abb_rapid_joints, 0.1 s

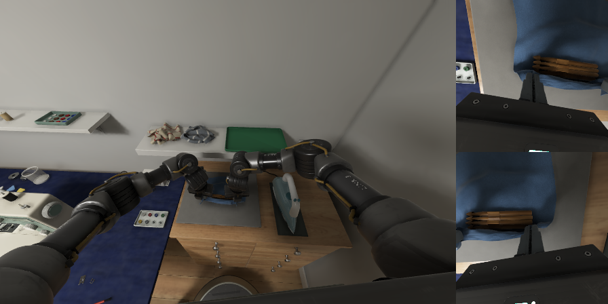R joints 71 10 -105 83 -67 -26 -18, 505 -79 931, 16 0 -99, -1 -100 0, 2. L joints 56 11 -74 74 -79 -40 -55, 530 80 930, 15 -4 -99, -28 -96 0, 2. Torso joints 945. Base. Head -5 45. Camera 131 -7 1643, 70 -6 -71, -9 -100 0
T_ROB_R: MoveAbsJ [70.5,9.8,-104.7,83.4,-67.0,-25.7,-17.5], vmax, fine, tool0;
T_ROB_R: g_MoveTo 2.2;
T_ROB_L: MoveAbsJ [55.7,11.4,-73.9,74.2,-78.8,-40.1,-54.7], vmax, fine, tool0;
T_ROB_L: g_MoveTo 2.2;
Set_torso [944.8];
Set_base [0.0,0.0,0.0];
Set_head [-5.0,45.1];

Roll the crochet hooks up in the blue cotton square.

T_ROB_R: MoveAbsJ [70.8,8.3,-104.3,76.0,-67.0,-19.1,-22.7], vmax, fine, tool0;
T_ROB_R: g_MoveTo 3.0;
T_ROB_L: MoveAbsJ [58.9,8.4,-76.7,65.0,-77.9,-33.6,-58.2], vmax, fine, tool0;
T_ROB_L: g_MoveTo 3.0;
